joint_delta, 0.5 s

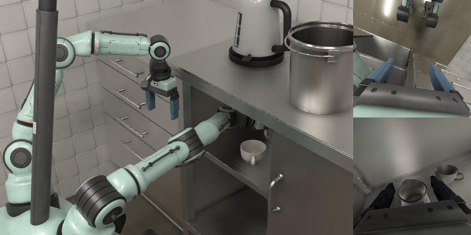R joints 1 68 32 34 39 -51 100, 732 -249 98, 82 -54 -19, -55 -83 0, 94. L joints -41 22 -3 79 -23 81 40, 363 -5 209, 0 0 -100, 0 100 0, 94. Torso joints 12. Camera -669 -1018 1009, 64 59 -50, 66 -75 -4

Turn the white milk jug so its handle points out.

R566330480850453428649500 L502500503500499500501500
